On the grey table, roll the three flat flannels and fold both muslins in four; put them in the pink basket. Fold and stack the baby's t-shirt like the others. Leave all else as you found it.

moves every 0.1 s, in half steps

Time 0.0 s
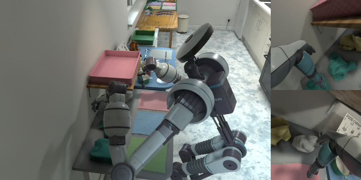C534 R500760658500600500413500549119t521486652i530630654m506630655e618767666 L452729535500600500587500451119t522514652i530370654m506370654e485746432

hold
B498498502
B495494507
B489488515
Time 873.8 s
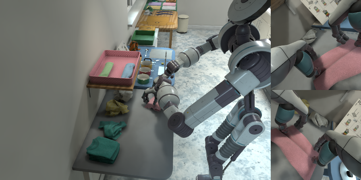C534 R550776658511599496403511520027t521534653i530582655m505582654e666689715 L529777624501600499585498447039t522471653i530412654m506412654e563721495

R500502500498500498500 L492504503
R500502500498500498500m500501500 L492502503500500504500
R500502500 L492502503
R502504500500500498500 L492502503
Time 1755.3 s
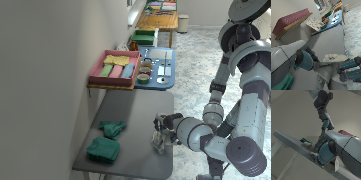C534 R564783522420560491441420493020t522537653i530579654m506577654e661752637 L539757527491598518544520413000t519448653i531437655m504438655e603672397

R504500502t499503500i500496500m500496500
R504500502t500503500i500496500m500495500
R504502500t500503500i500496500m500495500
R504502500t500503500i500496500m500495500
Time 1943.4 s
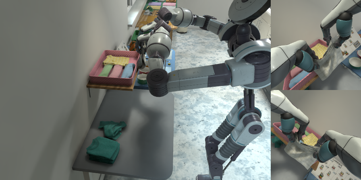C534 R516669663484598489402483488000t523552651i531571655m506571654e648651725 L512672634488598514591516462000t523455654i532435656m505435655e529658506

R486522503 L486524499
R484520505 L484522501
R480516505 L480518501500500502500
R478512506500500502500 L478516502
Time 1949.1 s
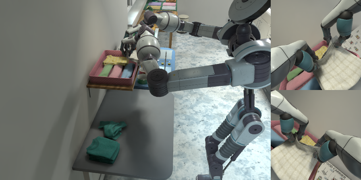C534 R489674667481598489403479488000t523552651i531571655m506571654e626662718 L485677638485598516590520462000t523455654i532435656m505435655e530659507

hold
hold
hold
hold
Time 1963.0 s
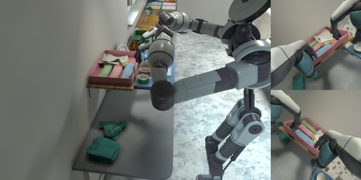C534 R522674641496600495400496494049t522523653i530593655m505593654e631657721 L517675598498600506594504466049t521477654i530407655m506407654e533659476

R515538449500502500500 L514538435e523520430
R512538447 L512536435500498500500
R512540445 L512538437
R514540445500500500500 L512538437
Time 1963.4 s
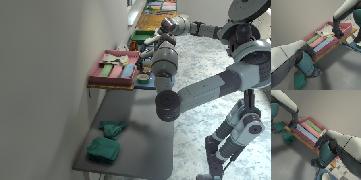C534 R525682630496600495400496495050t521523653i530593655m505593654e627662719 L519683585498600506594504467050t521477654i530407655m506407654e538664462

R512538447 L512540437498498500500
R512538447500502500500 L512538435
R512540447500502500500 L512540437500498500500e539510429
R512540447 L510538437
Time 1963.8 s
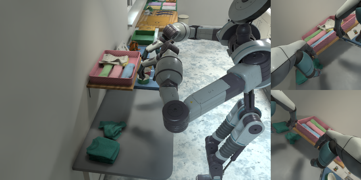C534 R528690620496600495400495496050t521523653i530593655m505593654e621668715 L522691572497600506595504468050t521477654i530407655m506407654e546668448

R508538447500502502500 L508538437
R504542448 L506540437500498502500
R500542446500500504500e468534474 L500544438500498504500
R498544446500500506500 L496544440502500506500
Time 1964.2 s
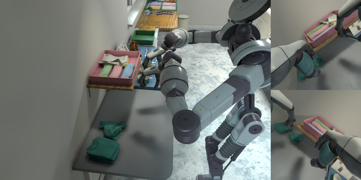C534 R529698609494600495400494496050t521523653i530593655m505593654e615675710 L523699559496600506595506469050t521477654i530407655m506407654e555670434

R494546446501500508500 L494546440502500506500
R492546448500500506500 L492546440502500506500
R490546449500500506500 L490544443502500506500e558496438
R488546447501500508500 L488544443502500506500e558492440
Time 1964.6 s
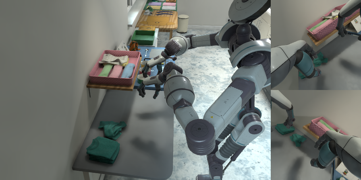C534 R527707598489599495401489497050t521523653i530593655m505593654e610684703 L521708547492599508595511469050t521477654i530407655m506407654e567671420

R488548447501500508500 L490546443502500506500e560492444
R488544447499500508500 L490546443503500508500e561494448
R490544447499500508500 L490546443503500508500e561490450
R490548447501500508500 L490548443503500508500
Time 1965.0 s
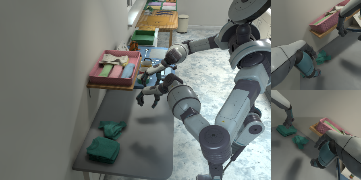C534 R525717587484599494401484497050t521523653i530593655m505593654e605694695 L518717536487599509594515470050t521477654i530407655m506407654e579670410

R488546449501500508500 L486544443503500508500
R488548449500500506500e485538461 L486546445502500506500
R483546453499500508500e487534463 L484546447502500506500
R477546457499500508500e490532465 L479546451503500508500
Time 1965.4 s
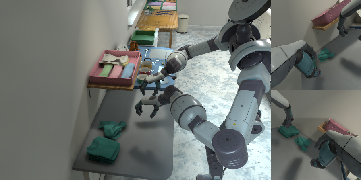C534 R522725577479598494402479497050t521523653i530593655m505593654e602701687 L515726525482598511593520470050t521477654i530407655m506407654e590667402

R473552462501500508500e494534466 L473550456503500508500
R468548466501500510500e494532466 L467548464503500508500
R464548468499500510500e496530470 L464550466503500508500
R460552473499500510500e498528470 L460552471503500510500
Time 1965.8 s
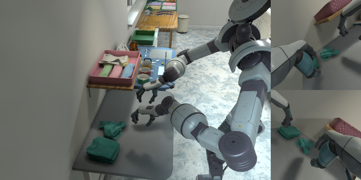C534 R515736569474596494404474497050t521523653i530593655m505593654e600708680 L509736517477597513592525470050t521477654i530407655m506407654e595668399

R456550475499500510500 L458548473503500510500
R456550475499500510500 L456548473503500510500
R456550475499500510500 L458550473503500508500
R456550475499500510500 L456550473503500510500
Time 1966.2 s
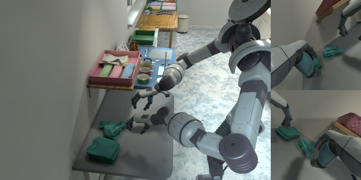C534 R506746564468595494405468497050t521523653i530593655m505593654e599713673 L500746512472595514590531470050t521477654i530407655m506407654e596671400

R456548475501500510500e492520468 L456548473505500510500
R460544479501500510500e492516472 L462544477503500508500
R475526488 L477526486
hold
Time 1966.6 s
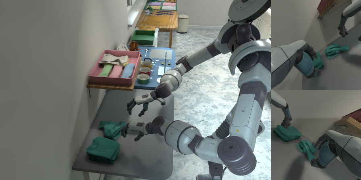C534 R498754560463593494407463497050t521523653i530593655m505593654e598717667 L492755507467593516589536471050t521477654i530407655m506407654e597676402

hold
hold
hold
hold
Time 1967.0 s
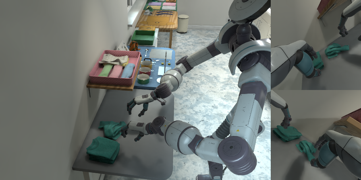C534 R498754560462592494408462497050t521523653i530593655m505593654e598717667 L492754507467593516588537471050t521477654i530407655m506407654e597676402

R498502500 L496502498
R496502500 L494502500
R496502500
L498500500
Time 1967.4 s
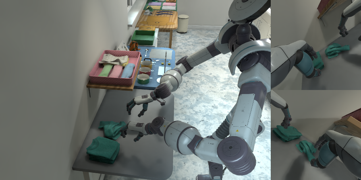C534 R498754560462592494407462497050t521523653i530593655m505593654e598717667 L491755507467593516588536471050t521477654i530407655m506407654e596676402

hold
hold
R485508513500496498500 L483508515500504496500
R470518526500492494500 L468518530497506490500
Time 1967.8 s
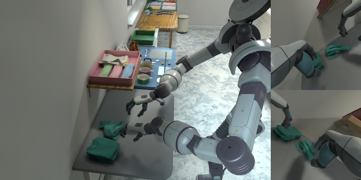C534 R496755561463593494407463495050t521523653i530593655m505593654e597716667 L489756509469594516589535469050t521477654i530407655m506407654e595676403

R458524537500490494500 L457522541495510486500e440504536
R458526537498488494500 L455522539495510486500e438498536
R460524537498488494500 L456520537497510486500e438496538
R462524535498490494500 L460522537497510486500e439496540
